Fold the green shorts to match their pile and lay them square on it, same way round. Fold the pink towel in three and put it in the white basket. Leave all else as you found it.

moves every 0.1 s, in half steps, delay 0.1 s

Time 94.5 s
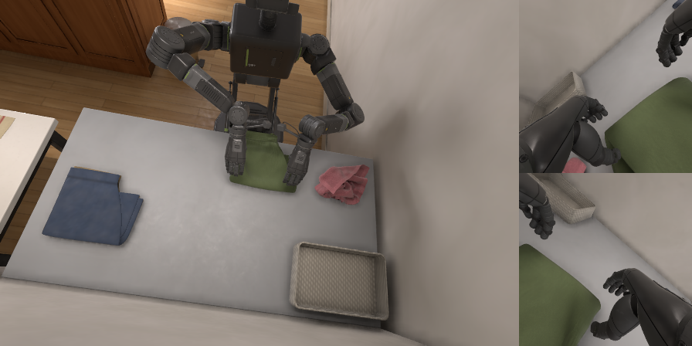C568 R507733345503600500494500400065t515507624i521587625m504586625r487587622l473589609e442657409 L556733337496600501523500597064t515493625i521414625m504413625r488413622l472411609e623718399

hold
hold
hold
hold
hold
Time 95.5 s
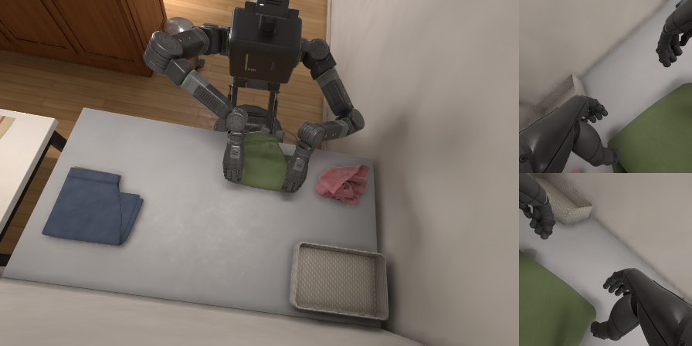C568 R506733342503600500494500400065t515507624i521587625m504586625r487587622l473589609e442657407 L555733335496600501524500597064t515493625i521414625m504413625r488413622l472411609e623718397

hold
R501506499501500499500t500504500i500497500m500497500r500497500l500499500 L500506500501500499500t500498500i500503500m500503500r500502500l500501500
R503514497503500500500t500505500m500499500r500496500l500496500 L500514500504500499500t500497500i500502500m500501500r500504500l500504500
R506524497506502500500t501513500i500493500m500497500 L500526497504498499500t501486499i500508500m500504500
R506532495507502499500t500502500i500498500m500499500 L500532494507498499500t500498500i500502500m500502500
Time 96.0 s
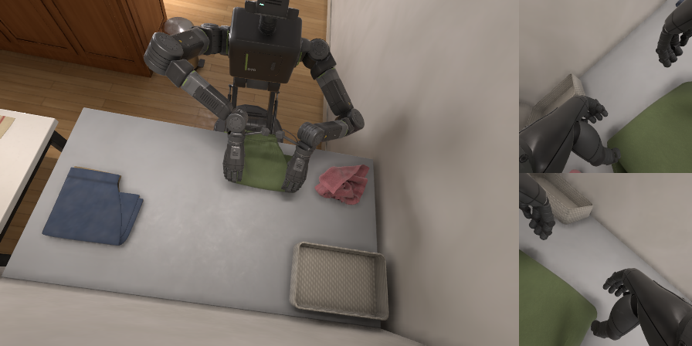C568 R507734342504600501494501400060t515510624i521585625m504585625r487585622l473587610e443658406 L555734335497600502524499597061t515491625i521415625m504415625r488415622l473413609e623718397

R506538495509502498500t500498500m500498500 L502536496509498498500t500492499i500506500m500505500
R506536495507502499500t500495500 L500536497509498498500t499505500i500498500m500501500
R506536497508502500500t500497500 L500536497507498499500m500499500
R504536499507502499500 L501536499507498499500
R501538501507502499500 L500538500506498497500m500499500
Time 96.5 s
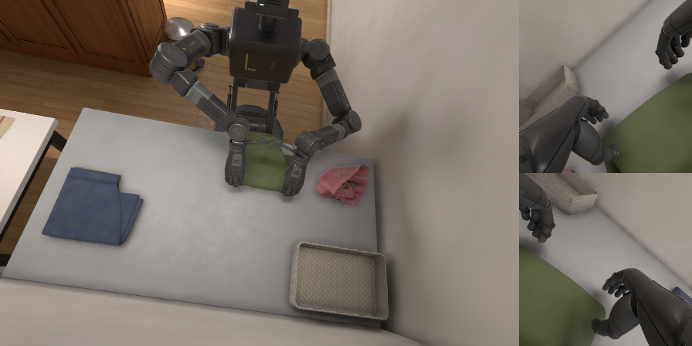C568 R508744340504600509492509401056t515511624i521582625m504583625r487583622l473585609e446665401 L555744333498600509522491597055t515488624i521418625m504418625r488416622l472415609e621722397

R500536500504502499500 L499536501506498497500
R500536503 L500536503
R500536503501500499500 L500536503
R498528504 L498530504
R498520504 L498520504
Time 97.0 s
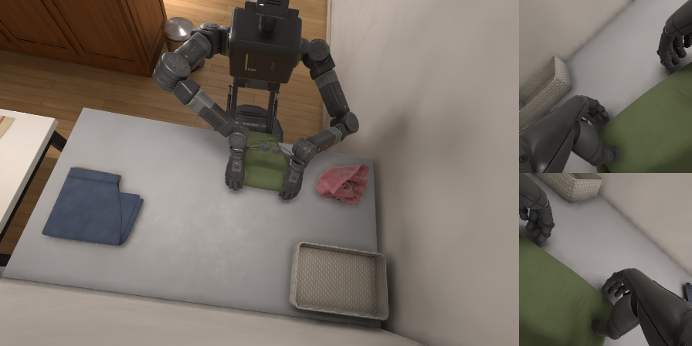C568 R509753341505599512491512401057t515511624i521582625m504583625r487583622l473585609e447669399 L556753333499599513520488597057t515489624i521418625m504417625r488416622l472415609e620725398

R500510503 L498508504
L500502503
R500500503
hold
Lt501501500
hold
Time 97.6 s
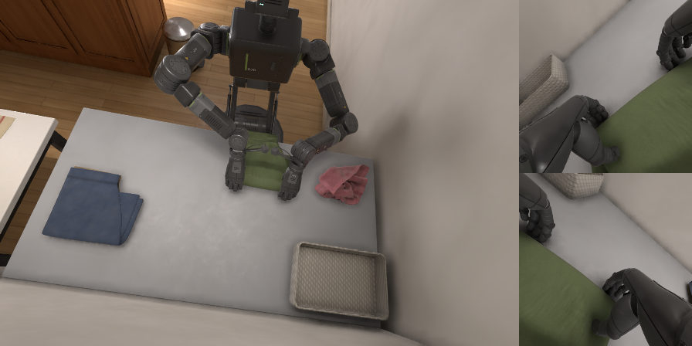C568 R509756341505599512491512401057t515511624i521582625m504583625r487583622l473585609e448671398 L556756334499599513520488597057t515489624i521418625m504417625r488416622l472415609e621727399

Rt500505500i500495500m500496500r500495500l500496500 L500500503t500495500i500505500m500504500r500504500l500504500
R500500506503500500500m500495500l500495500 L500500506501500499500t500495500m500505500r500505500l500505500
Rt500505500i500495500m500495500r500495500l500496500 L501500507503500500500t500495500i500505500r500505500l500505500
R500500506503500500500t500505500i500495500m500495500r500495500l500496500 L501498507503500500500t500496500i500505500m500505500r500505500l500505500
R501500507503500500500m500495500r500495500l500495500 L501500507504500499500t500496500i500505500m500505500r500506500l500505500
R500500508504500499500t500504500i500495500m500496500r500495500 L500500508t500496500i500505500r500506499l500505500
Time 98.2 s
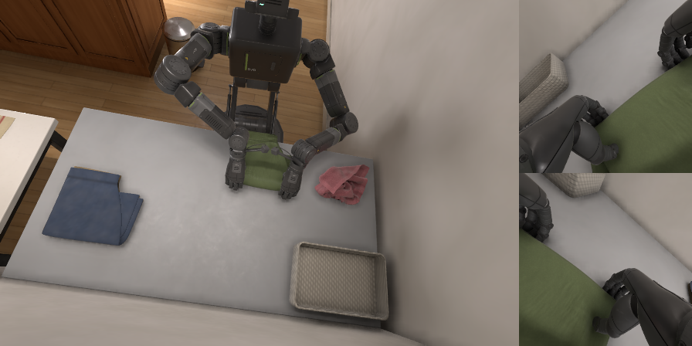C568 R509756342505599514491514401044t515516624i521575625m504575625r487575622l473577609e448671398 L556756335499599515520486597044t515484624i521426625m504425625r488425622l472423609e621727399

R500498508t500504500i500496500m500496500r500495500l500496500 L500498508504500499500t500496500i500505500m500504500r500506499l500505500
R500500508503500500500t501504500i500495500m500496500r500495500l500495500e503496500 Lt500496500i500505500m500504500r500505500l500505500
R500500508503500500500t500504500i500495500m500496500r500495500 L501500507503500500500t500496500i500505500m500504500r500504500l500505500e501494499
R501500507504500499500t500505500i500495500m500496500r500495500l500495500 L501500507503500500500t500495500i500505500m500504500r500505500l500505500
R500500508t500505500i500495500m500496500r500495500l500495500 L500500508504500499500t501495500i500505500m500504500r500505500l500505500
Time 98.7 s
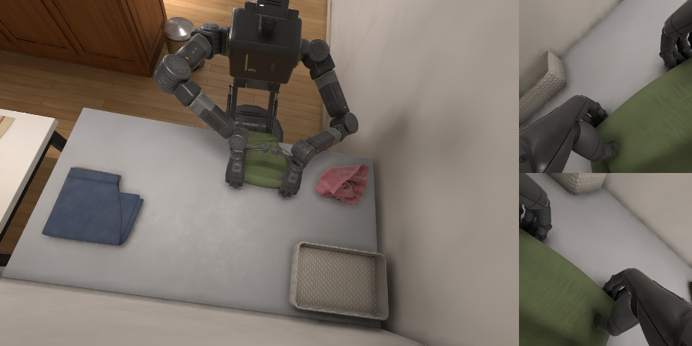C568 R509756343505598517491517402034t515521624i521569625m504569625r487568622l473571609e448670399 L556756336500598518521483596033t515479625i521431626m504431625r488432622l472431609e621726399

R500500508504500499500t500505500i500495500m500496500r500495500l500495500 L500500508t500494500i500506500m500504500r500505500l500505500
R500500508t500506500i500494500m500495500r500495500l500495500 L500500508504500499500t500494500i500506500m500504501r500505500l500505500
R501500507503500500500t500506500i500494500m500495500r500494500l500495500 L502500509t500493499i500507499m500505500r500505500l500505500
R500500508503500500500t500507500i500493500m500495500r500494500l500495500 L502500509504500499500t500493499i500508499m500505499r500505500l500505500
R500500508504500499500t500507500i500493500m500495500r500494500l500495500 L502500509t500493499i500508499m500506499r500506500l500505500
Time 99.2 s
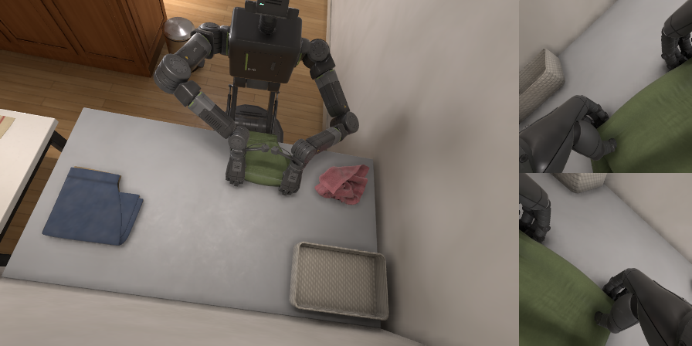C568 R509756345506598520491520402023t514525625i521563626m504563626r487560622l472562609e448670399 L556756338500598521520480596023t515475625i521437626m504437625r488439622l472439609e621725399

R498502507t501505499i500492499m500495500r500494499l500495500 L501500507503500500500t500498500m500505500r500506500l500506500
R498502507503502500500t500503499i500490499m500494500r500493499l500495500 L501502507504500499500i500502499m500505500r500506500l501506500
R500502508503500500500i499490499m500494499r500494499l500494500 L501502507m500505500r500506499l501506500
R500502508503500500500t500504499i499496498m500493499r500494500l500494500 L501500507504500499500m500506499r500507499l500506500
R500502508503500500500i499498498m500494499r500494500l500494500 L502500509m500506500r500506499
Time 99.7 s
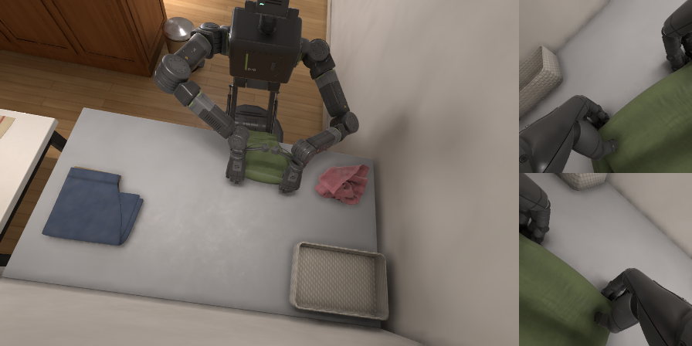C568 R510756346507597522491523403019t515523625i521556627m504557626r487553622l472554609e448670399 L556756339501597523520477595022t515477625i521439626m504442626r488446622l472448609e621725398

Rm500494499r501494500 Lm500506500r500506500
R498500504m500494499l501497500 Lm500506500
Rm500494499 L500502503m500507499
Rm500494499 Lt500488498i500503499m500503498r500498499l501497500
Rt501520496i500493498m500496498r500500499l500501500 Lt501472492i499511496m500506496l501498500
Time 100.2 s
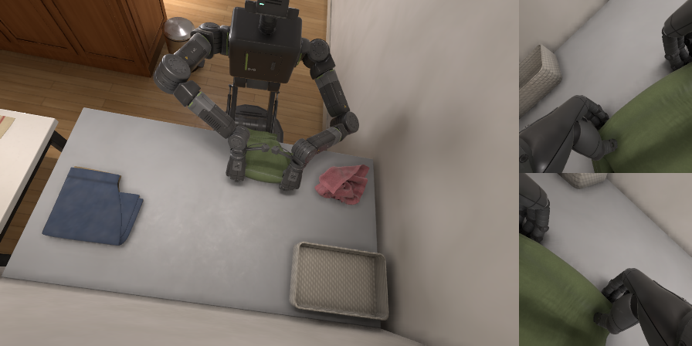C568 R510756347506597524491524403017t515522625i521556626m504551626r488548623l473549610e447670399 L556756340501597525520476595017t516477625i521440625m504449626r487452622l472450609e621725398

Rt503536489i499485494m501493495 Lt504459484i499518493m501510494
Rt505547479i499479490m501489493r500499499l500500499 Lt504457480i499519492m501512493
Rt504545479i499480490l500499500 Lt504460480m501513493r500501500
Rm502488494 Lt503461481i499518492m502514493r500503500l500501500
R497498500t505544479i500479490m504488494 L500496500i498519492l500502500
